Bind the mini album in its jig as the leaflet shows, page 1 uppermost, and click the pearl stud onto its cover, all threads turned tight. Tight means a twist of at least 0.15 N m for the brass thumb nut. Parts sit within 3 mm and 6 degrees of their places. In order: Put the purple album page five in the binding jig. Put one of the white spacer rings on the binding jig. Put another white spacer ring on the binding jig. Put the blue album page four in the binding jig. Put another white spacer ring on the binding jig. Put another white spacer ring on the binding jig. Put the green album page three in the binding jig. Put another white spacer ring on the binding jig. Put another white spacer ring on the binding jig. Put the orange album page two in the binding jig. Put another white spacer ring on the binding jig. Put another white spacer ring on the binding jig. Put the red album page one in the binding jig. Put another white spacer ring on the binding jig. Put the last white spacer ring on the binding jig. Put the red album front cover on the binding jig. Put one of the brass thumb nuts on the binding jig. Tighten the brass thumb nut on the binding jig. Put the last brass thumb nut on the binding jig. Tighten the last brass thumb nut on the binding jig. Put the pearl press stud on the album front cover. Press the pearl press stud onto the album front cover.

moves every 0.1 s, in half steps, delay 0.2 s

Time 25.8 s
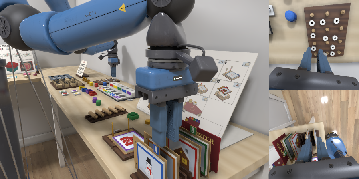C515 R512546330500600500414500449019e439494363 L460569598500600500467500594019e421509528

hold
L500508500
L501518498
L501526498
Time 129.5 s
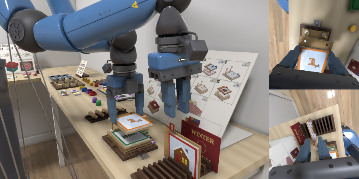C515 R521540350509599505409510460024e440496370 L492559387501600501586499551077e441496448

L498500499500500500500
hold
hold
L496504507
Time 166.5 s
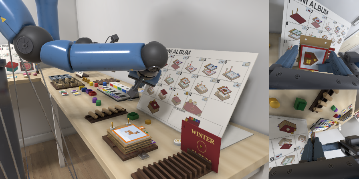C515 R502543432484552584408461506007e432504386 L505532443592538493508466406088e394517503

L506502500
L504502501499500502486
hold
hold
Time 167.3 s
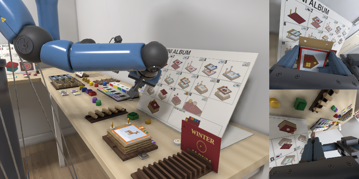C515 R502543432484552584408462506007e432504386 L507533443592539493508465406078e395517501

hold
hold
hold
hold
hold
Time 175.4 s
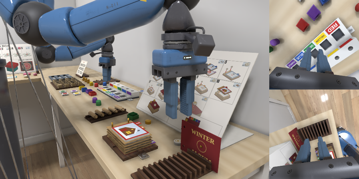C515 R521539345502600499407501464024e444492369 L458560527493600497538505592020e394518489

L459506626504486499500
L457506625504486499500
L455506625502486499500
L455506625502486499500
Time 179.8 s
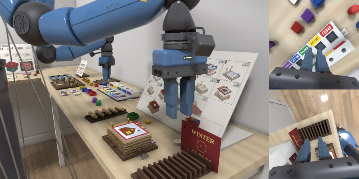C515 R521540345502600498407501464024e444492369 L459560526493600500540503591014e394518489

L535498381498516499500
L535498379496516499500
L533500378497516497500
L533500380499516498500
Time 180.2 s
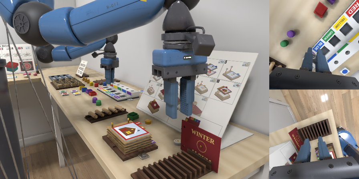C515 R521539345502600498407501464024e444492369 L466559500494600500551503586014e392517493

L533502380498514499500
L531502378496514499500
L531500378497516497500
L533500378497516497500
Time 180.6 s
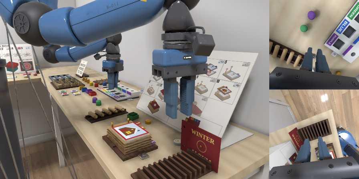C515 R521539345502600498407501464024e444492369 L473559473495600501560503580014e400518495

L531500378499514498500
L531500378499514498500
L531498378497514497500
L531498378496514499500
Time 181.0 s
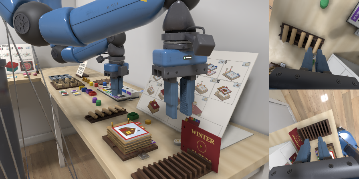C515 R521539345502600498407501464024e444492369 L480559447497600501569502572014e413517488

L533498378498514499500
L533500378499516498500
L530502382499518496500
L527506393499520498500
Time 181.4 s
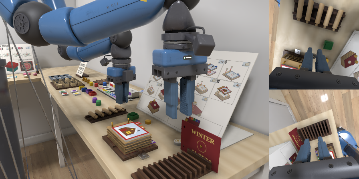C515 R521539345502600498407501464024e444492369 L487559420498600501577501564014e427512474

L518508430497518497500
L509508467497512497500
L503504490498506499500
hold
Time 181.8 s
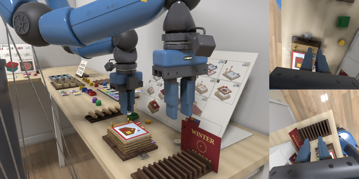C515 R521540345502600499407501464024e444492369 L492561402500600501585500553014e436504460

hold
hold
L498504501
L496508507
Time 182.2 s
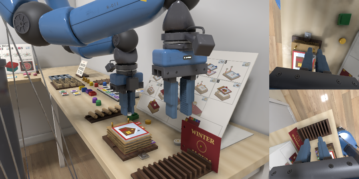C515 R521539345502600498407501464024e444492369 L492561401500600500586500552014e437504459

L495508509
L496508507
L497508503
L499508502
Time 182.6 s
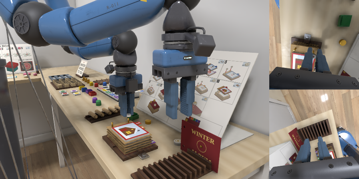C515 R521540345502600499407501464024e444492369 L491562402500600500586500552014e436504460

L500508500
L500510500
L498516499
L498522499
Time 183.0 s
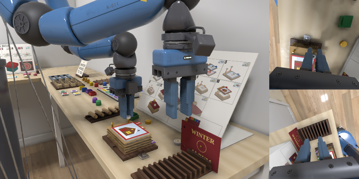C515 R521540345502600499407501464024e444492369 L491564403500600500586500552014e436505460

L500516500
hold
hold
hold
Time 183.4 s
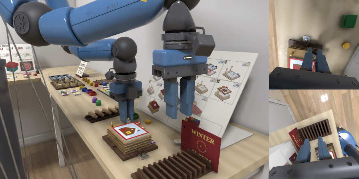C515 R521540345502600499407501464024e444492369 L491568403500600500586500552014e436505460

L498498499501500498504
hold
L500500500500500500500
hold
hold
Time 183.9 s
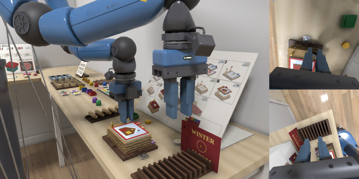C515 R521540345502600499407501464024e444492369 L491568403500600500586500552014e435505460

hold
hold
hold
L499492502
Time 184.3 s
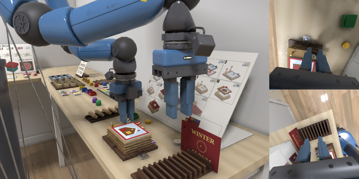C515 R521540345502600499407501464024e444492369 L491568403500600500586500552018e436505460

L499480502
L496472513500498500500
L494466536500494500500
L489470566500492500500
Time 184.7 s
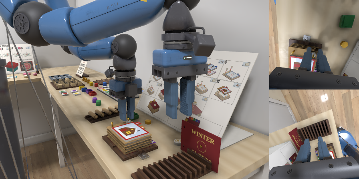C515 R521540345502600499407501464024e444492369 L491565403500600500586500552018e435505460

L484482599500492500500
L482494620500492500500
L481498624500492500500
L481500624502492501500
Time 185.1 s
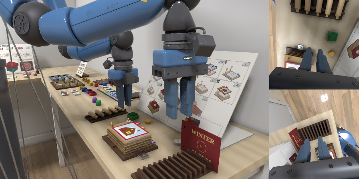C515 R521540345502600499407501464024e444492369 L489560420501600499582500557018e430511470

L481502624502494501500
L481504624502494501500
L481504624502494501500
L481502624502494501500
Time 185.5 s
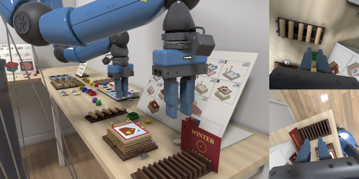C515 R521540345502600499407501464024e444492369 L484560447501600499579500561018e418516485

L480500625502494501500
L482500626500492500500
L483502624500492500500
L481502624502494501500
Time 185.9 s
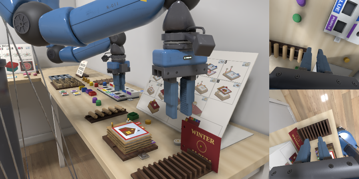C515 R521539345502600499407501464024e444492369 L480560475500600499576500565018e406518493

L481500624502494501500
L481500624502492501500
L482502626502492501500
L482502626502494501500
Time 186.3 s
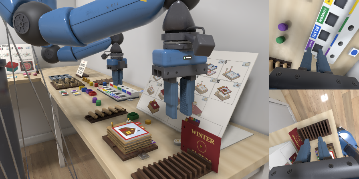C515 R521540345502600499407501464024e444492369 L476560502500600498572501569018e399518494

L483502624504494501500
L482504626504492501500
L480504625502492501500
L480502625502494501500
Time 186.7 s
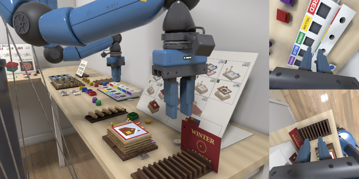C515 R521540345502600499407501464024e444492369 L472560529500600499568501573018e401518494

L482504626502494501500
L482504626502494501500
L482504626502494501500
L482504626502494501500
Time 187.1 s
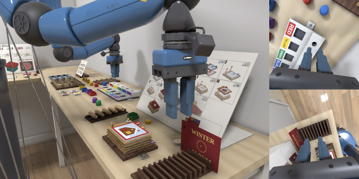C515 R521540345502600499407501464024e444492369 L468561556500600499564501576018e410517501

L482506626502494501500
L482508626502492501500
L480510625502492501500
L482518618502492499500
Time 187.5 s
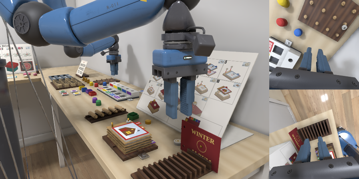C515 R521540345502600499407501464024e444492369 L464563583500600499561501580018e418514516

L484528604502492499500
L489530574502492501500
L494524536
L499516510502498501500
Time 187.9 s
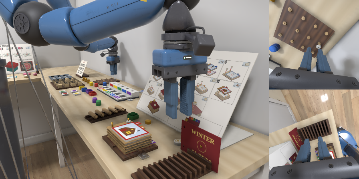C515 R521539345502600499407501464024e444492369 L460568607500600499555501583018e423506534

hold
L500500500
hold
hold
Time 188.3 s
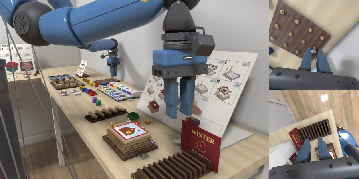C515 R521540345502600499407501464024e444492369 L460570609500600500554500584018e425503539

hold
L498508499500494500500
L496516501500488500500
L498518501500490500500
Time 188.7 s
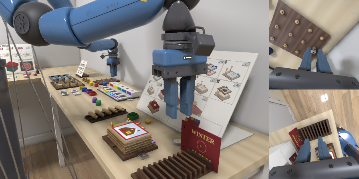C515 R521539345502600498407501464024e444492369 L460571610500600500553500584018e425503538

L500518500
L500518500
L500514500
L500508500
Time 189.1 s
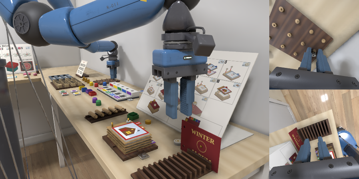C515 R521540345502600499407501464024e444492369 L459575610500600500549500587018e425503539

L500504500
hold
hold
L499498502501498498494
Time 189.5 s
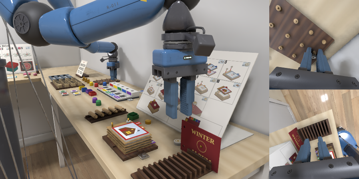C515 R521540345502600499407501464024e444492369 L459577610500600500549500587018e425503539

hold
L498500499500500500500
hold
hold
hold
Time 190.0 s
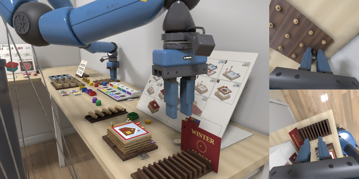C515 R521539345502600499407501464024e444492369 L459577610500600500548500588018e425503539

hold
L502500499
L507498496
L507498496
L506500495
hold
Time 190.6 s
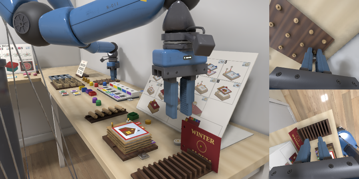C515 R521539345502600499407501464024e444492369 L460577609500600500548500588014e425503539

L502500501500500500505
hold
hold
hold
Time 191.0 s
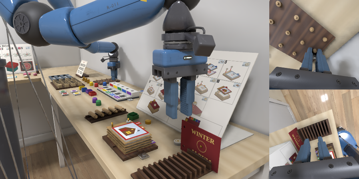C515 R521540345502600499407501464024e444492369 L461577609500600500548500588014e425503539

hold
hold
hold
hold
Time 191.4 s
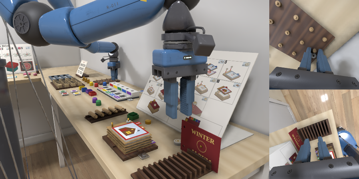C515 R521539345502600499407501464024e444492369 L461577609500600500548500588019e425503539

L498500499500500500493
hold
hold
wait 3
L500492500
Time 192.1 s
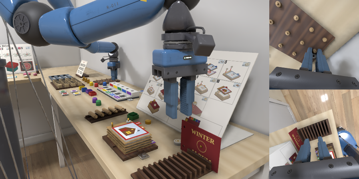C515 R521540345502600499407501464024e444492369 L461577609500600500548500588014e425503539

L500480500
L501462490500502500500
L502444471500506500500
L505444441500508500500
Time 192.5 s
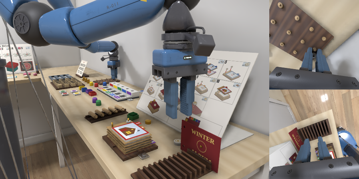C515 R521539345502600498407501464024e444492369 L461574609500600500548500588014e425503539

L509454405500510500500
L510468380498510499500
L510482372498508499500
L512490372499506502500
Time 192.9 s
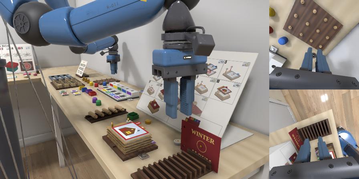C515 R521539345502600498407501464024e444492369 L462563593500600501554499584014e422510527

L512496372499506502500
L512498372498508499500
L510498372498508499500
L510500372498508499500
